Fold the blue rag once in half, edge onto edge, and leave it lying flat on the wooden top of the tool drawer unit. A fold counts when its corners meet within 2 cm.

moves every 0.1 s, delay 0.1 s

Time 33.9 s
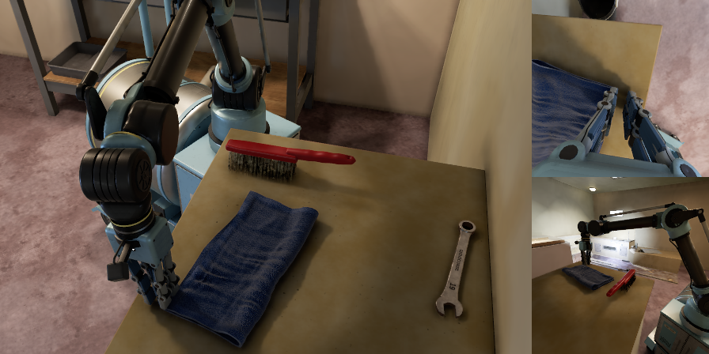C541 R454681382510599496409511540018

R498459505500500500540
R498455509500500500540
R497454518499500500540
R497458525499500500528
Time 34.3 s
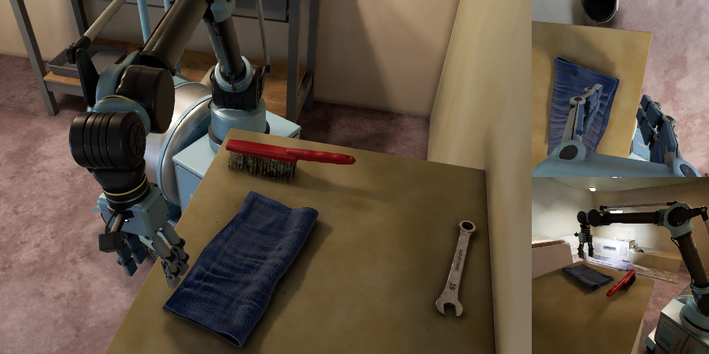C541 R454665384510599496409511540074

R495464534
R494472539
R494479540
R495484537
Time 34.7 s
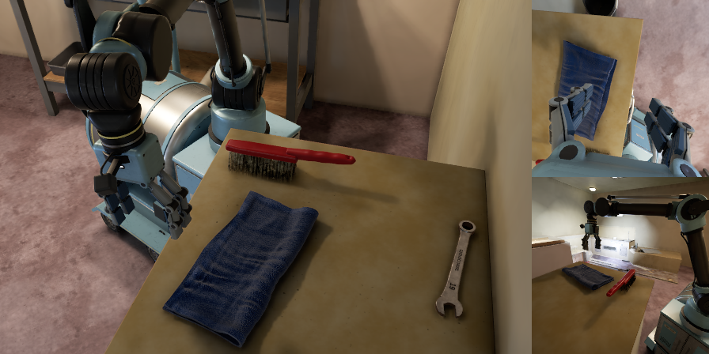C541 R452652398510599495409511540100

R496489530
R496492522
R498496512
hold
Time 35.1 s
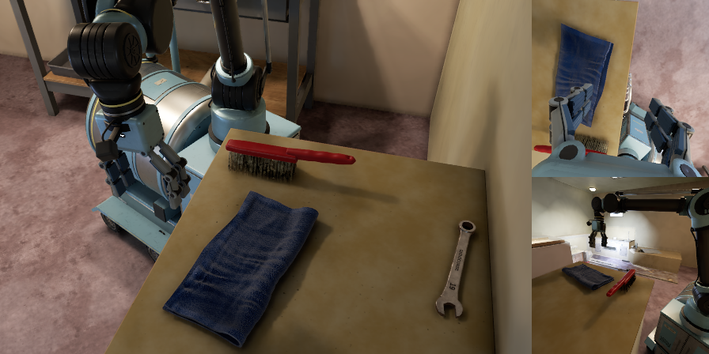C541 R451648409510599495409511540100

R499499501
hold
hold
hold
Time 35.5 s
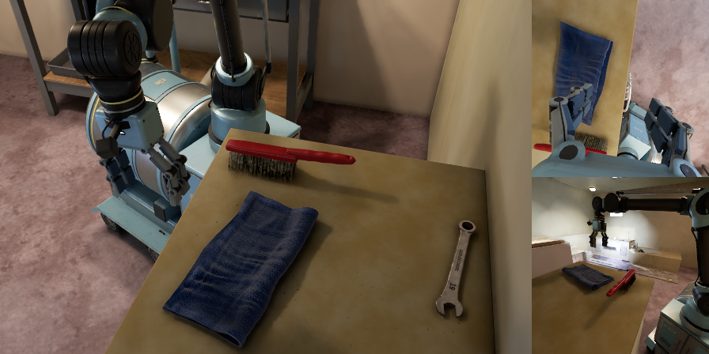C541 R451647410510599496409511540100

hold
hold
hold
hold
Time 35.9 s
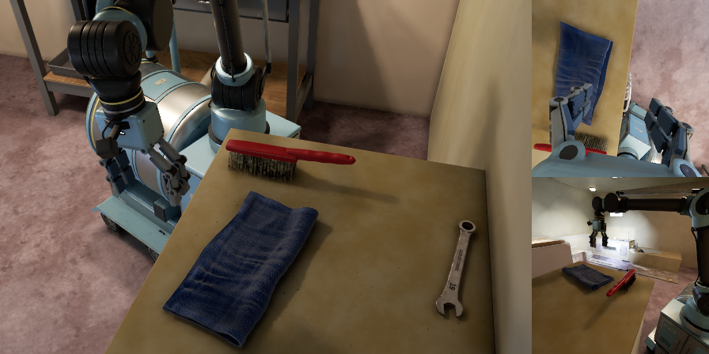C541 R451647410510599496409511540100

hold
hold
hold
hold
